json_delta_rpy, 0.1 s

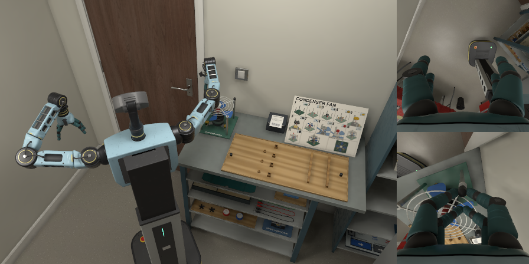R 523 -561 207, -2 -4 -100, 54 -84 3, 10, tips 18 -14 131, 19 12 131, -19 6 128, -19 -6 128. L 339 322 314, 0 0 -100, 0 -100 0, 112, tips 19 66 131, 19 -66 131, -19 -66 131, -19 66 131. Base. Camera -1067 72 1457, 69 -23 -69, -35 -94 -4

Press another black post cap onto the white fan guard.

{"right": {"position": {"x": 0.7, "y": -0.1, "z": -2.0}, "grip": 0.00}}
